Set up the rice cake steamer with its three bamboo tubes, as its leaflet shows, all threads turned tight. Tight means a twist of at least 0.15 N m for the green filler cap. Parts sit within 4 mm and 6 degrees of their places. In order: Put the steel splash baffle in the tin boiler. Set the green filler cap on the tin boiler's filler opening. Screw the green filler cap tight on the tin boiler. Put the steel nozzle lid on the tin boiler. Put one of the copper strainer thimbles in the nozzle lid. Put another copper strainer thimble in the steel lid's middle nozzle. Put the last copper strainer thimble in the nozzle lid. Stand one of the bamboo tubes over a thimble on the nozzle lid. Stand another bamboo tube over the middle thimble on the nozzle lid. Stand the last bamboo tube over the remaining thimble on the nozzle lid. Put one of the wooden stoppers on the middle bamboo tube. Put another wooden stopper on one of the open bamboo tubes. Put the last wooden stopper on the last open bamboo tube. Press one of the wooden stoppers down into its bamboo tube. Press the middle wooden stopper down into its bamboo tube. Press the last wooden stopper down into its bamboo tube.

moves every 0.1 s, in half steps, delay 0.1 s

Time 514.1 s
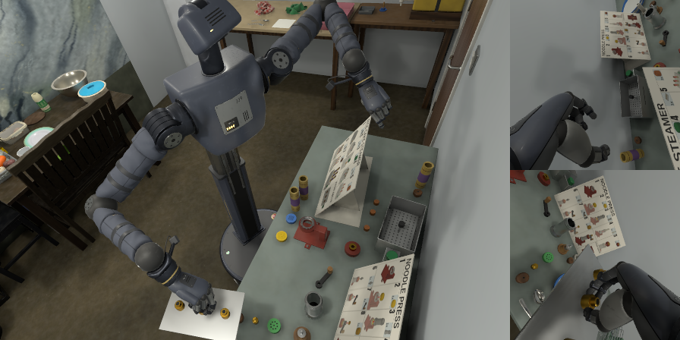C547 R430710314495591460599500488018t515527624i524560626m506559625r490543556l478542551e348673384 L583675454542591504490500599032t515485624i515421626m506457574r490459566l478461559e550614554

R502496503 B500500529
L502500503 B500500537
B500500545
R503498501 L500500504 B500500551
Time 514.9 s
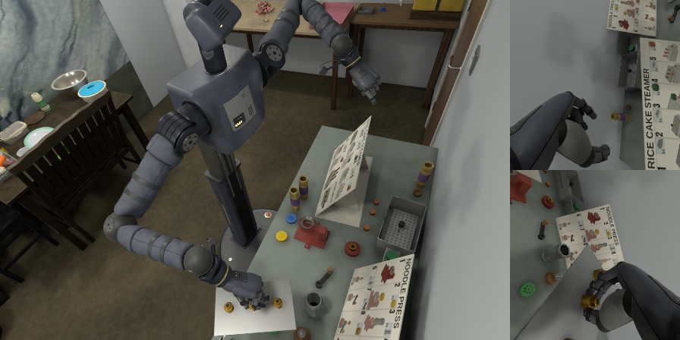C547 R471710316505591460599500514018t515527624i524560626m506559625r490543556l478542551e374673363 L583675491539591515465500594032t515485624i515421626m506457574r490459566l478461559e525614579

B500500576
L499500504 B500500579
R500496502 B500500581
Rt500522493m500487493 B500500581
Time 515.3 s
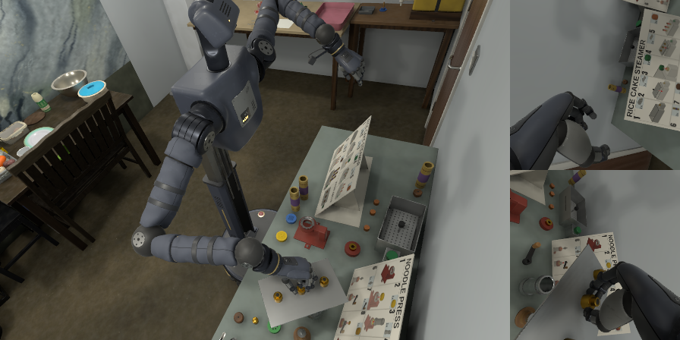C547 R506710327515591462593500536018t515527624i524560626m506559625r490543556l478542551e401673350 L575675523535591523444500583032t515485624i515421626m506457574r490459566l478461559e499614595

B500500581
B500500581
B500500580
B500500577
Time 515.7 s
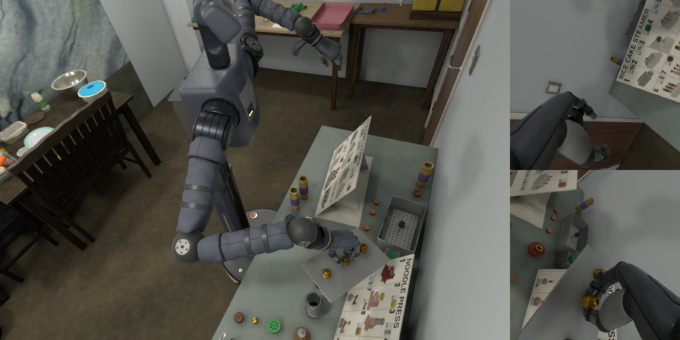C547 R540710347523591467581500558018t515527624i525560626m506559625r490543556l478542551e433673343 L558675554528591531425500567032t515485624i515421626m506457574r490459566l478461559e466614605

L500500500 B500500573
B500500568
B500500563
B500500558
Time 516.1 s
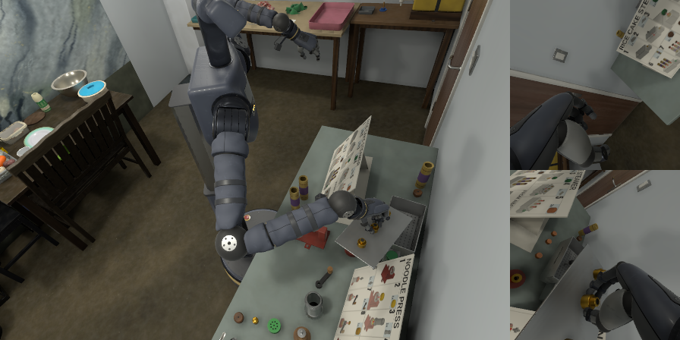C547 R566710372530591473566500575018t515527624i525560626m506559625r490543556l478542551e462673344 L537675578520591537412500548032t515485624i515421626m506457574r490459566l478461559e436614607

R498498499 B500500552
B500500545
B500500538
R498498499 L501500498 B500500530
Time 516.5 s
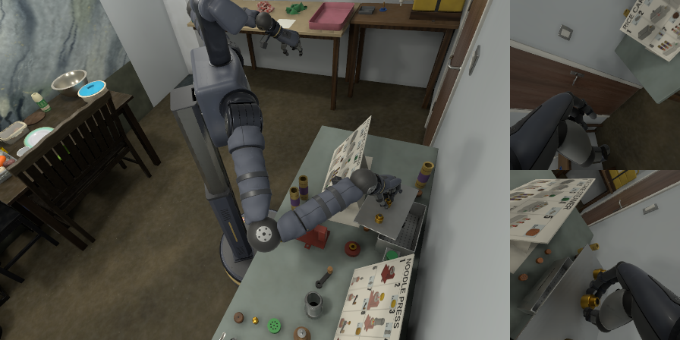C547 R580710393534591478553500585018t515527624i525560626m506559625r490543556l478542551e482673349 L518675591514591539406500533032t515485624i515421626m506457574r490459566l478461559e414614604

B500500522
R498498499 B500500513
R497498498 L501498498
hold
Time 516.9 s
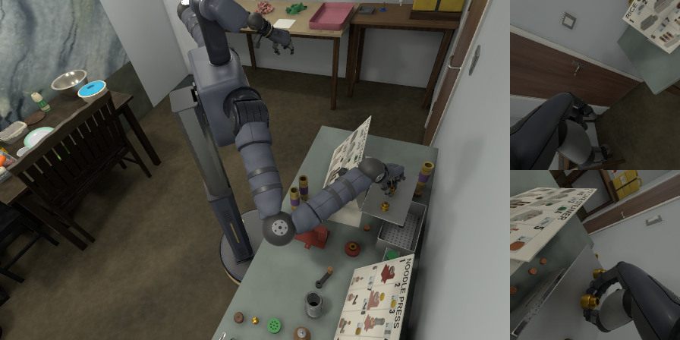C547 R586710403536591481547500588018t515527624i525560626m506559625r490543556l478542551e491673352 L510676596511591540404500526032t515485624i515421626m506457574r490459566l478461559e405614602

hold
hold
hold
hold
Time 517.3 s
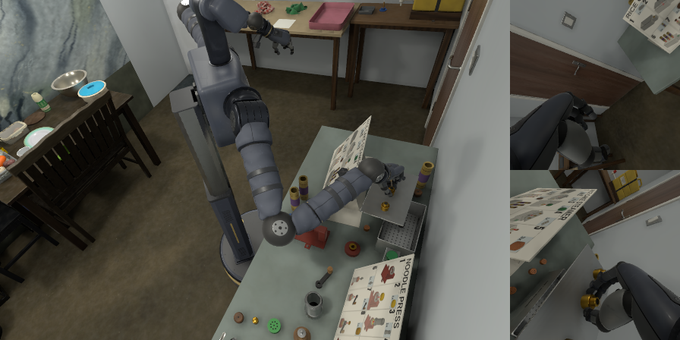C547 R585710403536591481547500588018t515527624i525560626m506559625r490543556l478542551e490673352 L510675596511591541404500526032t515485624i515421626m506457574r490459566l478461559e405614602

R499502502 L499504502
R499514502e500516500 L500516500e500518500
R498532499e500534500 L498534499e500534500
R498544499e500544500 L498546499e500542500
R500548500e499544502 L499552502e502544501
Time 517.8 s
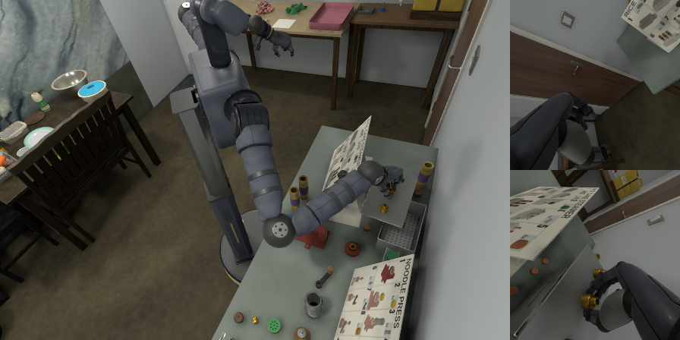C547 R585714403536591481547500588018t515527624i525560626m506559625r490543556l478542551e490677352 L510679596511591540404500526032t515485624i515421626m506457574r490459566l478461559e406618602

R499544502e500542500 L499546502e502542501
R499538502e500540500 L500540500e500540500
R499532502e501538498 L500534500e500540500
R499518502e502530497 L500522500e497534498
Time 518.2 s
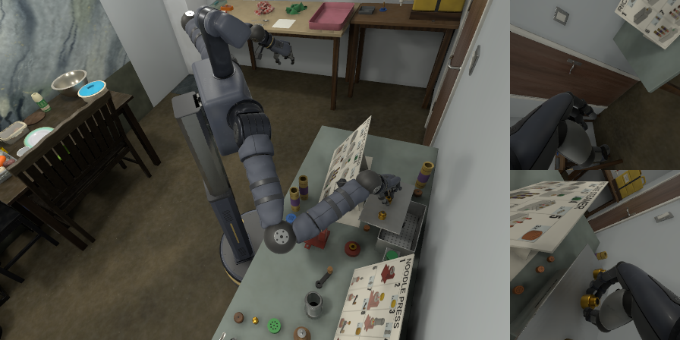C547 R585724403536591481547500588018t515527624i525560626m506559625r490543556l478542551e490686352 L510690596511591541404500526032t515485624i515421626m506457574r490459566l478461559e406627602

hold
hold
hold
hold
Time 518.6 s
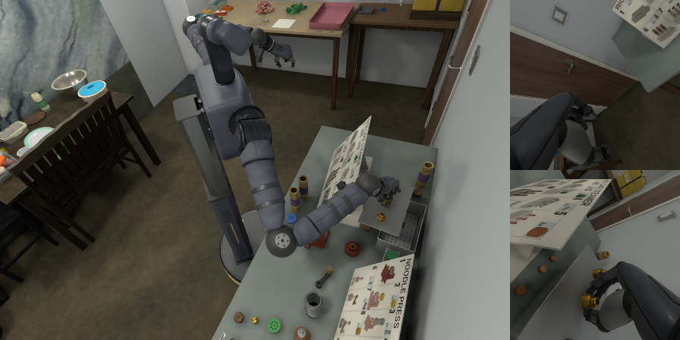C547 R585727403536591481547500588018t515527624i525560626m506559625r490543556l478542551e490690352 L510692596511591541404500526032t515485624i515421626m506457574r490459566l478461559e406632602

hold
R515512497
R532528495
R549540495
